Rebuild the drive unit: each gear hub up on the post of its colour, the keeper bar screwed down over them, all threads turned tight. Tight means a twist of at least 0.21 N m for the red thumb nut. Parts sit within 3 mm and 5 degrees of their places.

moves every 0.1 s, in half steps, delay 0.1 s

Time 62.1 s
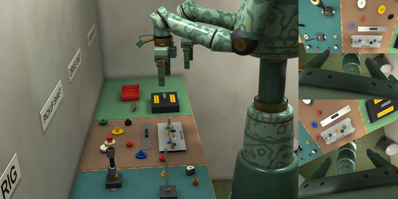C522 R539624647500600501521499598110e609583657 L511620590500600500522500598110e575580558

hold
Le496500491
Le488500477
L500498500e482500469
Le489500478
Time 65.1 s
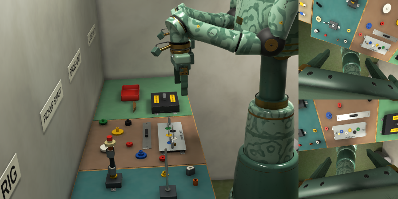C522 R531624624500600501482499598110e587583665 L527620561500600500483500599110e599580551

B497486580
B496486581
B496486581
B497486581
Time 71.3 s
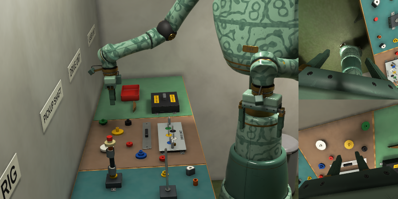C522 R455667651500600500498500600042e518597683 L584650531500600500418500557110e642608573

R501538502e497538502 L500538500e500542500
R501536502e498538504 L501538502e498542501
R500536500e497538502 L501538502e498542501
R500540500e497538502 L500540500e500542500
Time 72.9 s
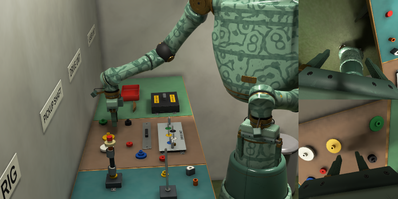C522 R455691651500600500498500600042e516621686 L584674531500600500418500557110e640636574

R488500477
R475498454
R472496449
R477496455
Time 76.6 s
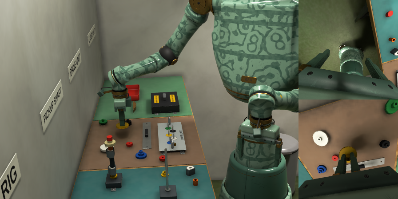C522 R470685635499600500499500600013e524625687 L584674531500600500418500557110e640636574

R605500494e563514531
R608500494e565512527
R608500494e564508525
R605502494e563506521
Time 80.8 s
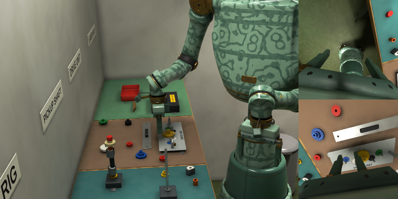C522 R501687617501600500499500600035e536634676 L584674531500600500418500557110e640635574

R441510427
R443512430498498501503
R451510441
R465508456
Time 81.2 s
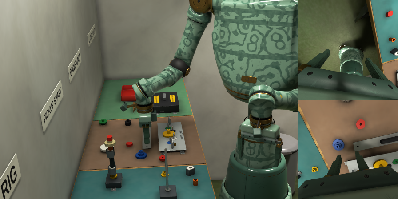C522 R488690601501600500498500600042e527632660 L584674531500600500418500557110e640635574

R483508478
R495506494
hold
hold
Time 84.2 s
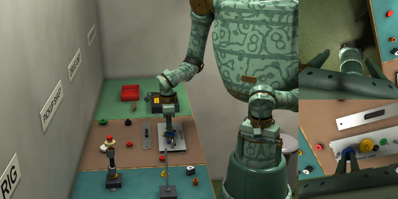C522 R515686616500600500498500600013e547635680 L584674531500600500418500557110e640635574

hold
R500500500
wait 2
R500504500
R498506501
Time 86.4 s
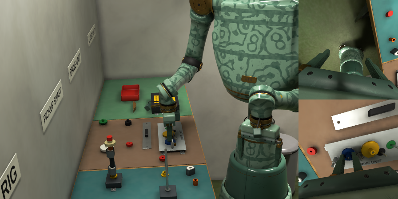C522 R514695616500600500498500600023e545634680 L584674531500600500418500557110e640635574

hold
hold
hold
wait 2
R493472500
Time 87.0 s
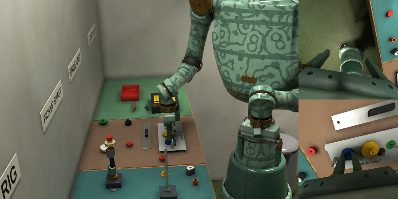C522 R514695616500600500498500600021e545634681 L584674531500600500418500557110e640635574

R479446498500500500504
R445456496
R413482497500500500508
R396494495
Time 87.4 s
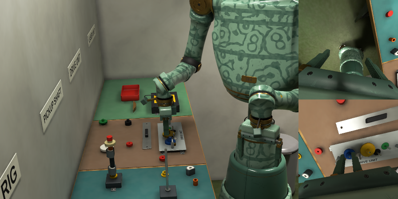C522 R506687616500600500498500600021e539634678 L584674531500600500418500557110e640635574

R394498495500500500512
R395500496
R398502497498500501514
R396506495
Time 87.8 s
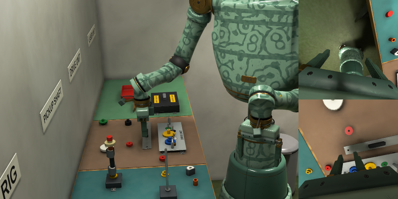C522 R483687614501600500498500600036e525631670 L584674531500600500418500557110e640635574

R395508496501502502504
R396510498
R402512496500500503500
R418508497
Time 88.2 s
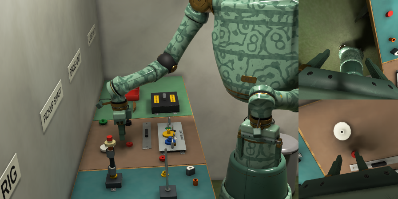C522 R458690613501600500499500600040e512624659 L584674531500600500418500557110e640635574

R439506498
R467506500
R490506500
hold
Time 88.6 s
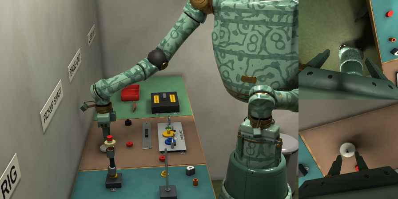C522 R449692613501600500499500600040e506620653 L584674531500600500418500557110e640635574

hold
hold
R499508498
R496516498500500500494
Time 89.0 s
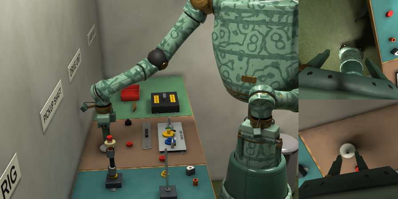C522 R449692613500600500499500600040e506620653 L584674531500600500418500557110e640635574

R494522499
R496526501500500500481
R498522501
R501516502
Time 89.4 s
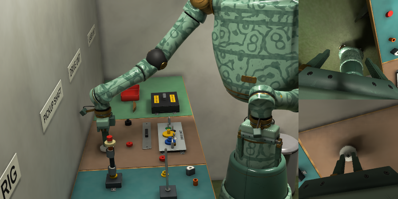C522 R448697612501600500499500600020e505618649 L584674531500600500418500557110e640635574

R500510500
R500506500
hold
hold
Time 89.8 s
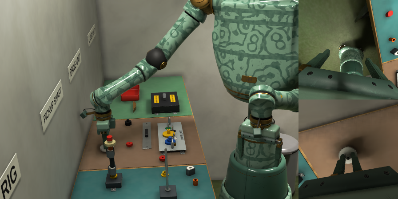C522 R448699613500600500499500600020e505618648 L584674531500600500418500557110e640635574

hold
R500504500500500500480
hold
hold
hold
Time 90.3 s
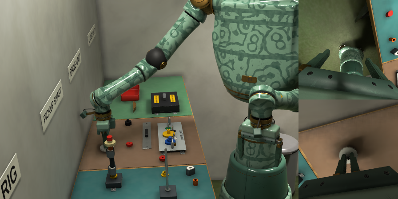C522 R448699613500600501499499600013e505618648 L584674531500600500418500557110e640635574

R502504499498500501500
hold
hold
R502470499
R507436500
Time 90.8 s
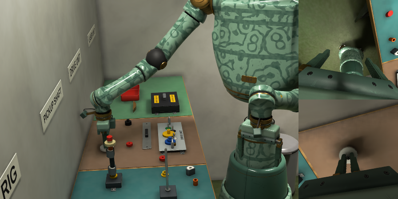C522 R449698612500600500499500600013e506619650 L584674531500600500418500557110e640635574

R526422505
R556428511
R584456515500500497500
R602486519
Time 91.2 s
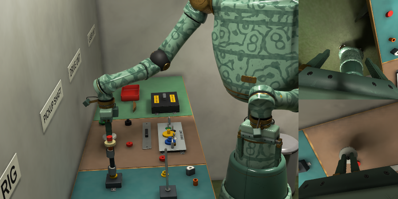C522 R456683614499600500499500600013e513625663 L584674531500600500418500557110e640635574

R610500520
R613500521
R611500522
R610500520
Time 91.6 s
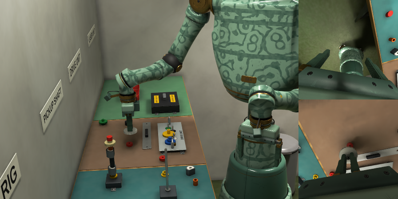C522 R480682618499600500499500600013e528631675 L584674531500600500418500557110e640635574

R612500519
R612502519
R610502520
R606502521
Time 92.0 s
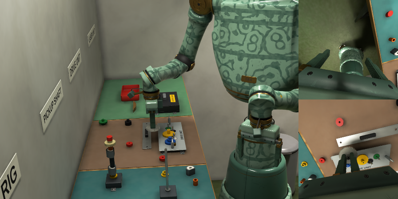C522 R503683622499600500499500600013e543632685 L584674531500600500418500557110e640635574

R581514515
R552526509
R524522505
R507510502
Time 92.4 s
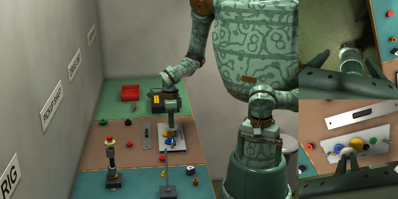C522 R519686625500600500499500600013e551632690 L584674531500600500418500557110e640635574

R500504500
hold
hold
hold
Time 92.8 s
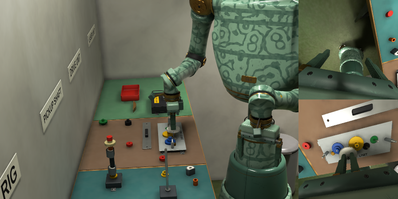C522 R519687625500600500499500600013e551632690 L584674531500600500418500557110e640635574

R501502502
R501504502
R500506500
R500508500
R500510500
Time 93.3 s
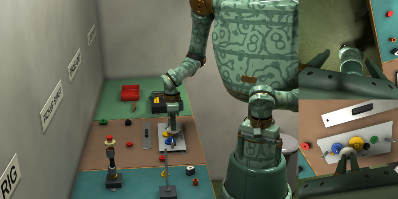C522 R519688625500600500499500600013e551632690 L584674531500600500418500557110e640635574

R501510502
hold
hold
R500500500
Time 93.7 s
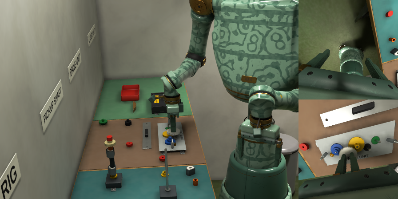C522 R519690625500600500499500600013e551632690 L584674531500600500418500557110e640635574

hold
R500502500
R501510502
R501518502
R501520502
R501518502
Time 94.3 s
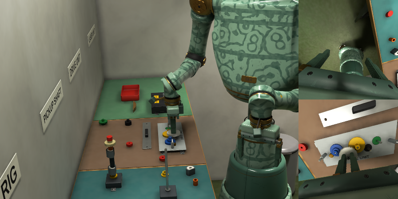C522 R519693625500600500499500600013e551632690 L584674531500600500418500557110e640635574

R501512502
R501506502502500499510
R501502502502500499508
hold
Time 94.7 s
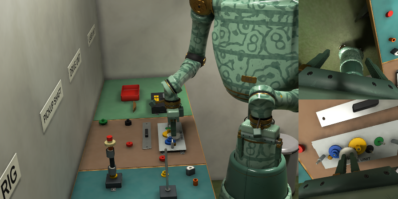C522 R519695625500600500499500600022e550632689 L584674531500600500418500557110e640635574

hold
hold
hold
R493470508
R482444519500500500504
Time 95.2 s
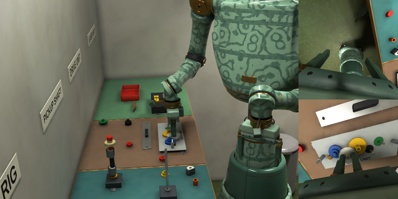C522 R519694626500600500499500600021e550632690 L584674531500600500418500557110e640635574

R454456542
R431482564500500500504
R419496575
R419500578500500500503
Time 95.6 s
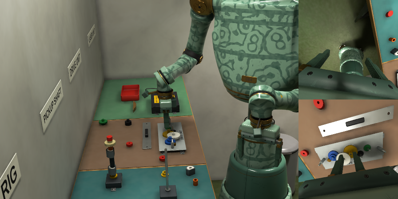C522 R508687636500600500499500600029e544626698 L584674531500600500418500557110e640635574

R420502577
R419504575500500500504
R419508575
R419510575501500502504
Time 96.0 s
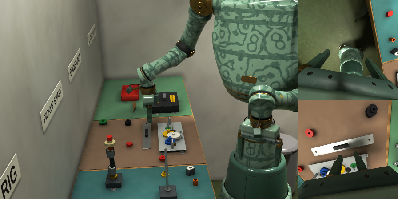C522 R488688654501600500499500600036e537620705 L584674531500600500418500557110e640635574

R420510577
R423510575
R437510562
R452508546
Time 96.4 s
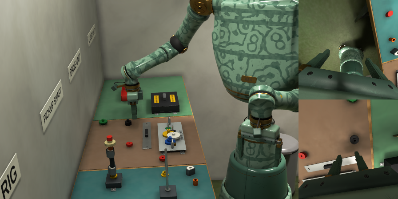C522 R473690669501600500499500600040e530616706 L584674531500600500418500557110e640635574

R474506525500500503500e492502493
R493504508500500503503e504508495
hold
R502500499
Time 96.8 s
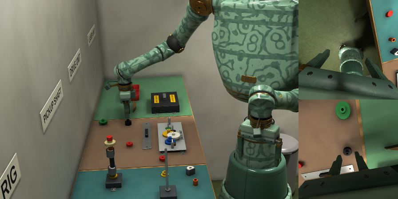C522 R468692673500600500498500600043e529616705 L584674531500600500418500557110e640636574

hold
hold
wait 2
R500516497500500500491
R498530494500500500476
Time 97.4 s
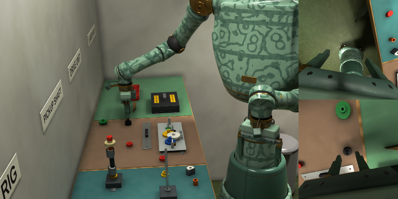C522 R468693673500600500499500600043e529617705 L584674531500600500418500557110e640635574

R499532496
R500524500
R502516499
R500508500
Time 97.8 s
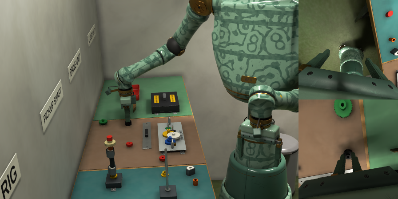C522 R468698672500600500498500600019e529619702 L584674531500600500418500557110e640635574

hold
hold
R500506500500500500481
hold
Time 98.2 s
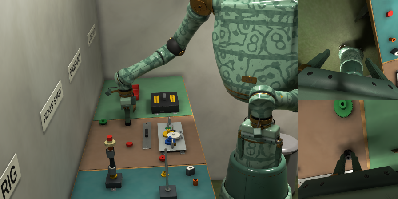C522 R468699673500600501498499600016e529619702 L584674531500600500418500557110e640635574

hold
hold
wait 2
R500470500
R505436496
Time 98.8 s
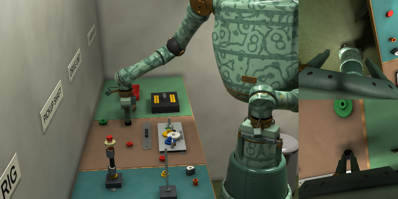C522 R468698672500600500498500600013e529618703 L584674531500600500418500557110e640636574

R525422486499500498500
R550430473
R573456458
R589484449e542508509
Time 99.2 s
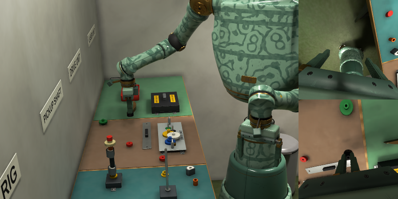C522 R475683668499600500498500600013e533614710 L584674531500600500418500557110e640635574

R595498444e546516501
R597500443e543516498
R597500445e541516495
R597500445500500497500e540520490
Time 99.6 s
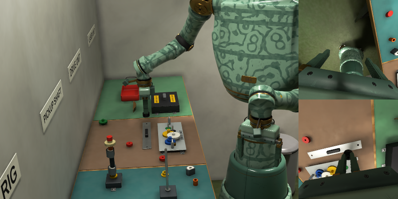C522 R495682656499600500499500600013e543617710 L584674531500600500418500557110e640635574

R595500444e541522485
R589502446
R567514460
R542524476
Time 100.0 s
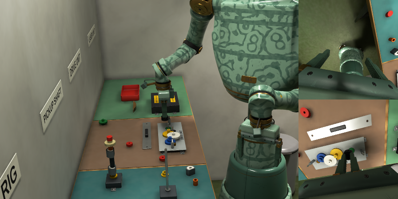C522 R515683645500600500499500600013e552622706 L584674531500600500418500557110e640635574

R522522489
R506512498
R500504500
hold
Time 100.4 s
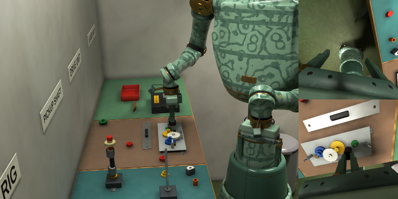C522 R519687643500600500499500600013e553623705 L584674531500600500418500557110e640635574

hold
hold
R501502502
R501506502
R500508500
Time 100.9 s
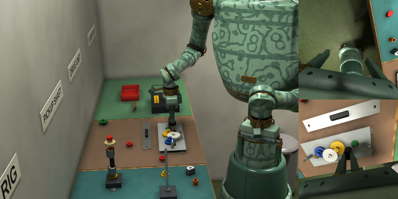C522 R519688643500600500499500600013e554623705 L584674531500600500418500557110e640635574

R500508500
R500508500
R502510499
hold
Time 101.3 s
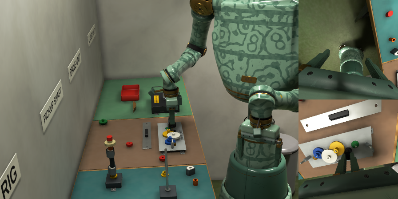C522 R519690643500600500499500600013e554624704 L584674531500600500418500557110e640635574

hold
hold
R500510500
R500520500
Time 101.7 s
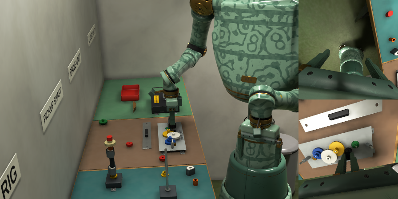C522 R519691643500600500499500600013e554624704 L584674531500600500418500557110e640635574

R500520500
R500516500
R500512500
R500506500500500500510
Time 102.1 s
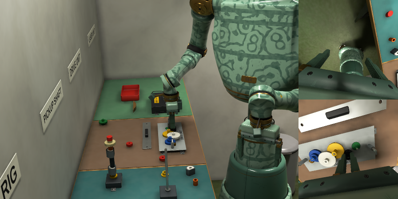C522 R519695643500600500499500600013e554624703 L584674531500600500418500557110e640635574

R500502500500500500508
hold
hold
hold
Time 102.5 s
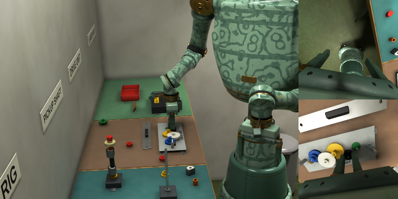C522 R519695643500600500499500600021e554624703 L584674531500600500418500557110e640635574

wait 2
R492472503
R482446509498500501503
R451456521
R418480534501500502503
